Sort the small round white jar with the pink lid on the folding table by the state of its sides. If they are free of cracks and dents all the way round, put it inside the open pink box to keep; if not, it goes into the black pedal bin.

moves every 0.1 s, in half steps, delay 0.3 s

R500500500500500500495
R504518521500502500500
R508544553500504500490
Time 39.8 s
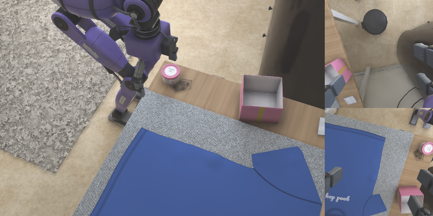C556 R482696410500600500543500590128e407640448 L575704519500600500543500590128e562656601

R510560573500504500500
R510562578500504500492
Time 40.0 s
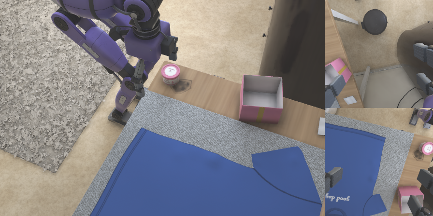C556 R482699413500600500544500590126e406640449 L575704519500600500543500590128e562656601

R510564578501506499500e490504501
R510564578501506499494e492516491
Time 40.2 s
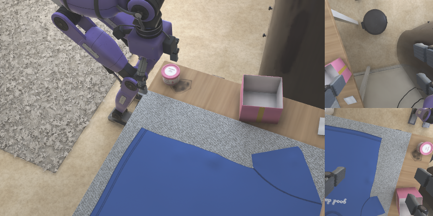C556 R483705420500600500545500589118e405639450 L575704519500600500543500590128e562656601

R513564578501504499500
R513564578501504499495
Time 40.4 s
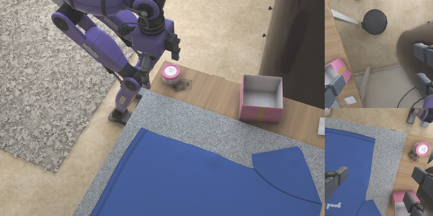C556 R485713430500600500548500588111e404639451 L575704519500600500543500590128e562656601

R512564577501506499500
R510564578503506500494
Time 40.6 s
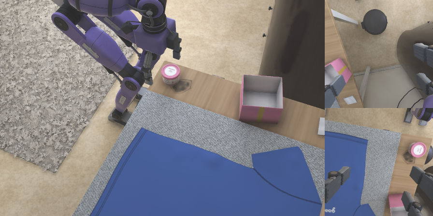C556 R485719437500600499549500587108e404640450 L575704519500600500543500590128e562656601

R511566580503504500500
R513568581500504500496
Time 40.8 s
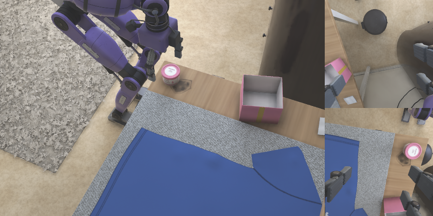C556 R487726445500600499551501586103e405641448 L575704519500600500543500590128e562656601

R510560573501504499500
R508550555501502499500
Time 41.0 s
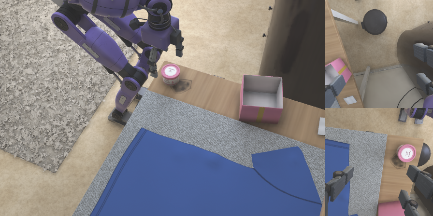C556 R488735456499600500553501585096e409644445 L575704519500600500543500590128e562656601

R506544544501502499500
R507546543e526676437
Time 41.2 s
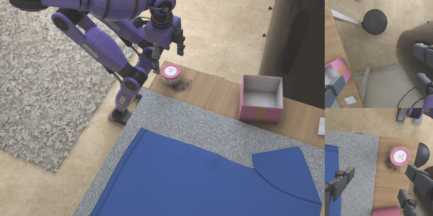C556 R489740463500600499554501584094e413651440 L575704519500600500543500590128e562656601

R508558547e539700448
R511560547500500500500
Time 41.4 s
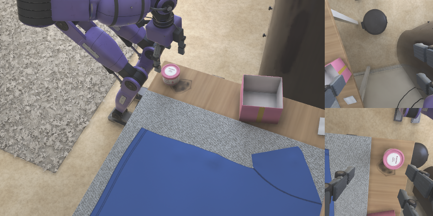C556 R489745468500600500554500584094e415662434 L575704519500600500543500590128e562656601

R506536530
hold
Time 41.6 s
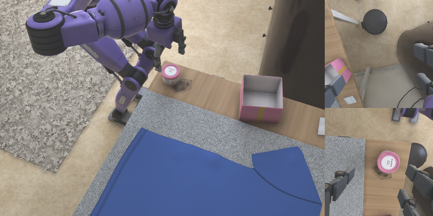C556 R490753474500600500555500584094e419685427 L575704519500600500543500590128e562656601

hold
hold
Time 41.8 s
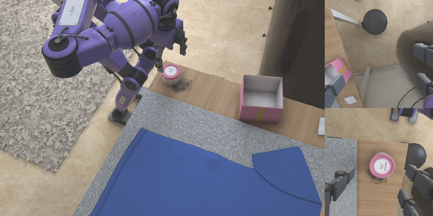C556 R491756476500600500555500584094e423694426 L575704519500600500543500590128e562656601

R501502499
hold
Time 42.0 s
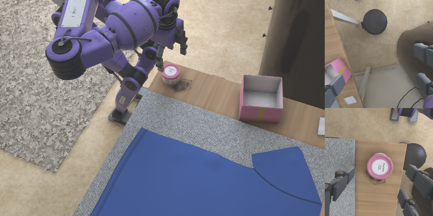C556 R491756476500600500555500584094e423694426 L575704519500600500543500590128e562656601

R500520500
R497548500
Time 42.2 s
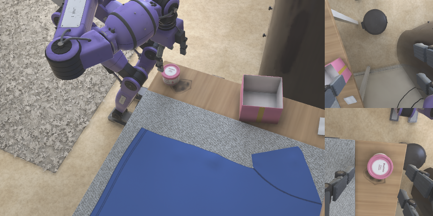C556 R491756476500600500555500584094e423694426 L575704519500600500543500590128e562656601

R499562501
R500558500
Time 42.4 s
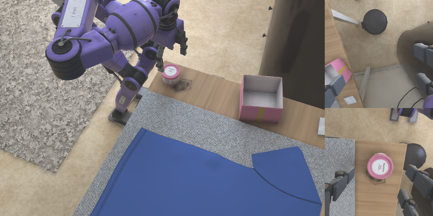C556 R491757476500600500555500584094e423695426 L575704519500600500543500590128e562656601

R500550500
R500542500
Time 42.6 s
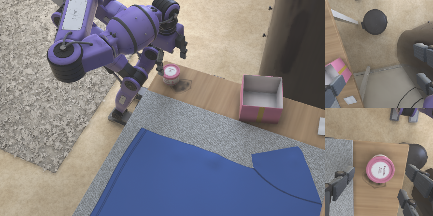C556 R491766476500600500555500584094e423700426 L575704519500600500543500590128e562656601

R500526500
R500510500
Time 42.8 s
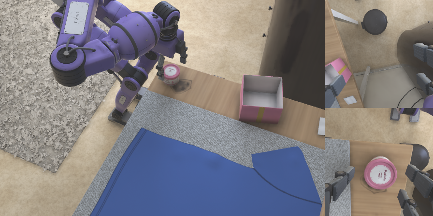C556 R491771476500600500555500584094e423704427 L575704519500600500543500590128e562656601

hold
R499500501500500500460
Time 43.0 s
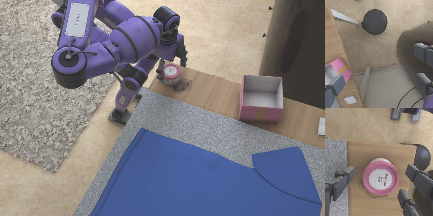C556 R491774476500600500555500584094e423706427 L575704519500600500543500590128e562656601

R500500500500500500460
R500500500500500500460
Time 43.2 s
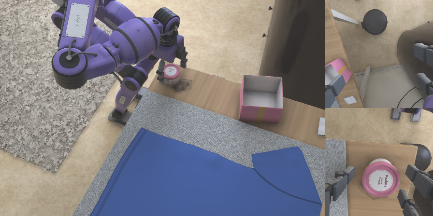C556 R491774476500600500555500584094e423706427 L575704519500600500543500590128e562656601

hold
hold
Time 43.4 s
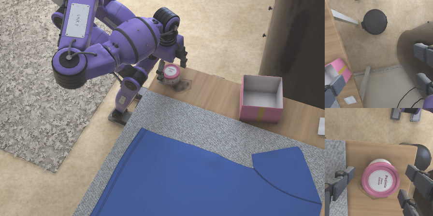C556 R491774476500600500555500584094e423706427 L575704519500600500543500590128e562656601

R500500500500500500463
hold
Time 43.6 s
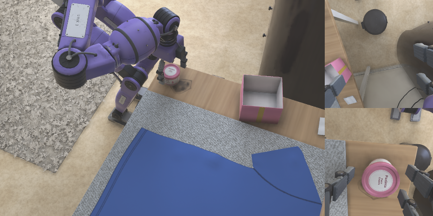C556 R491774476500600500555500584087e423706427 L575704519500600500543500590128e562656601

hold
hold
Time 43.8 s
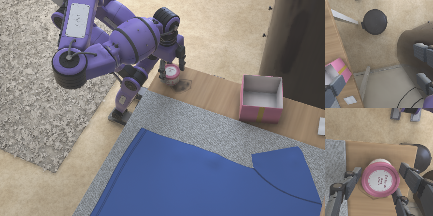C556 R491774476500600500555500584066e423706427 L575704519500600500543500590128e562656601

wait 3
R501476499500492500500
R501452499500478500500
R500444500500448500500
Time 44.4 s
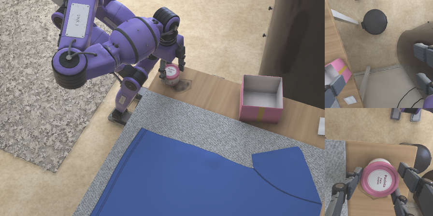C556 R491774476500600500555500584066e423706427 L575704519500600500543500590128e562656601

R499446501500418500500
R500450500500404500500
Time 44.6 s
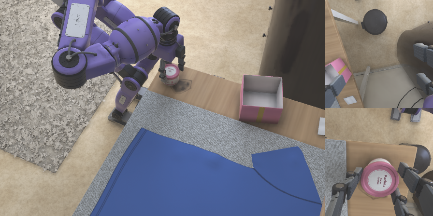C556 R491770476500600500551500586066e423702427 L575704519500600500543500590128e562656601

R500454500500400500500
R500458500500400500500
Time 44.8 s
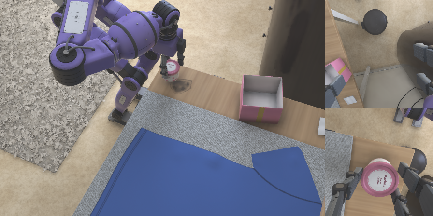C556 R491763476500600500519500598066e423697426 L575704519500600500543500590128e562656601

R500460500500402500500
R500462500500402500500
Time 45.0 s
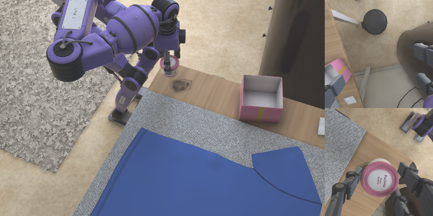C556 R491759476500600500491500600066e423694426 L575704519500600500543500590128e562656601

R501462499500402500500
R500462500500402500500
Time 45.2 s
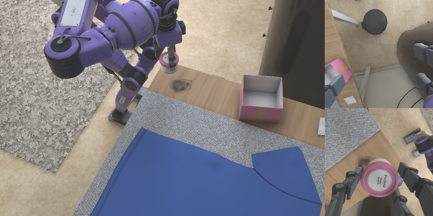C556 R491753476500600500446500584066e423691426 L575704519500600500543500590128e562656601

R500462500500400500500
R500462500500400500500
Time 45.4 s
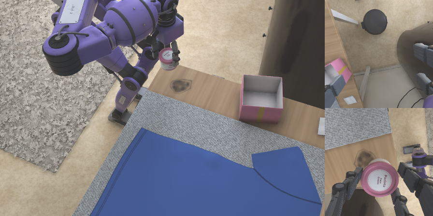C556 R491750476500600500425500566066e422688426 L575704519500600500543500590128e562656601

R500464500500408500500
R500478500500444500500
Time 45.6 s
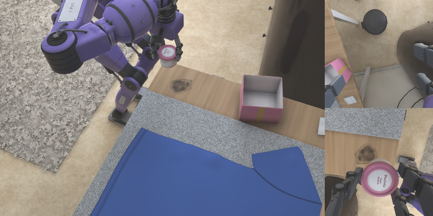C556 R491746476500600500406500533066e422687427 L575704519500600500543500590128e562656601

R500492500500482500500
hold
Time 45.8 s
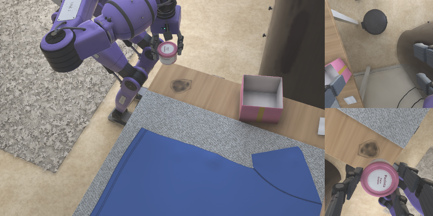C556 R491742476500600500400500496066e423686427 L575704519500600500543500590128e562656601

R500500500500500500500
R507500496
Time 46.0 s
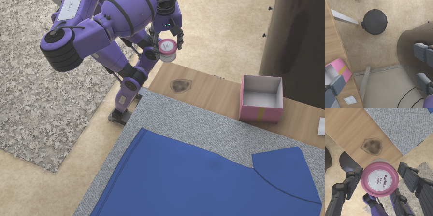C556 R491740476500600500402500480066e423686427 L575704519500600500543500590128e562656601

R540500479500506500500
R576500462500514500500
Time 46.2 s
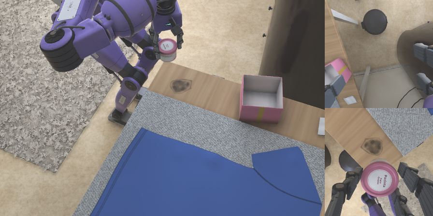C556 R491740476500600500402500480066e423686427 L575704519500600500543500590128e562656601

R593500456500518500500e581554496
R596500457499518499500e578522501
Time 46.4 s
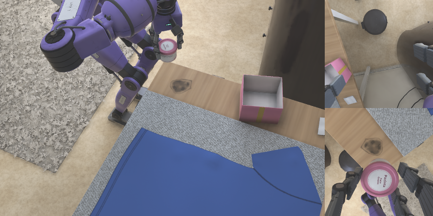C556 R494740474500600500402500481066e426689426 L575704519500600500543500590128e562656601

R595498455499516499500e568500502
R594496454497516497500e568502505
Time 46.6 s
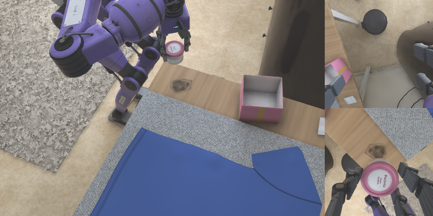C556 R504740470499600501401500488066e435696425 L575704519500600500543500590128e562656601

R595498455497516497500e570500508
R596500454499516499500e570502511
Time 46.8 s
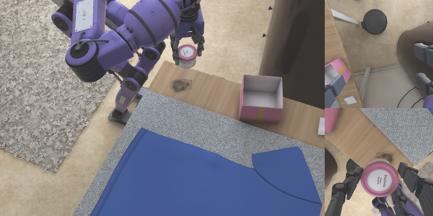C556 R515740465499600501400499494066e443696426 L575704519500600500543500590128e562656601

R596498454499516499500e572506515
R593500456497518497500e567492516
